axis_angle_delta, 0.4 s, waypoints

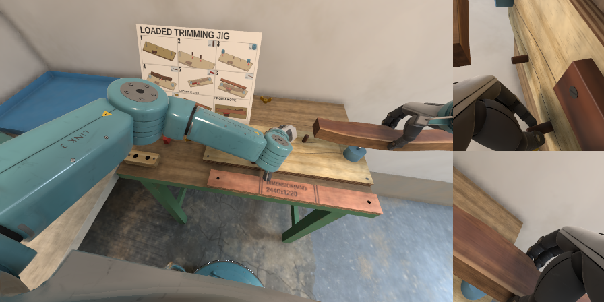R 541 -368 129, 3 -2 -100, 99 -15 3, 48, tips 15 17 124, 24 83 125, 6 76 125. L 588 -73 37, 69 38 -62, -50 86 -3, 2, tips 16 -36 124, 16 -60 125, 7 -44 66. Base. Camera 171 12 488, 57 10 -82, 17 -99 0

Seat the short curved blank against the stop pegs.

right position: 0.0 0.0 0.2; rotation: 0.03 -1.00 0.05 0.1; gripper: 3.3; thumb: 0.3 3.4 -1.0; index: -0.2 -2.1 -0.3; middle: 0.1 -1.2 -0.3
left position: -0.1 0.0 -0.6; gripper: 0.0; thumb: 0.1 -0.4 -0.1; index: 0.0 0.3 -0.1; middle: 0.0 0.0 0.0
base: 0.0 0.0 0.0
